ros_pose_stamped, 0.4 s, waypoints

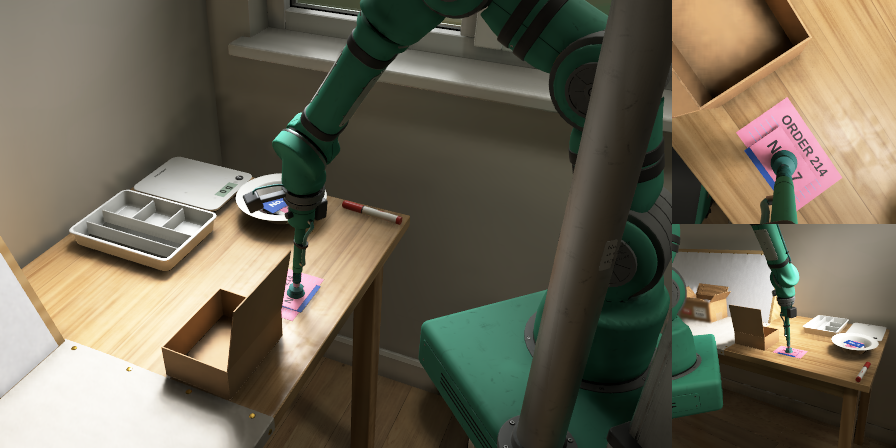R 473 289 8, 9 6 -99, 94 34 10, 0. Camera -465 562 813, 78 -29 -56, -35 -94 0
pose: {position: {x: 0.4727, y: 0.2886, z: 0.0080}, orientation: {x: 0.573, y: 0.818, z: 0.048, w: 0.019}}
gripper: {position: 0.0000}

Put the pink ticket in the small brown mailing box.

pose: {position: {x: 0.4702, y: 0.2920, z: 0.0255}, orientation: {x: 0.574, y: 0.817, z: 0.053, w: 0.018}}
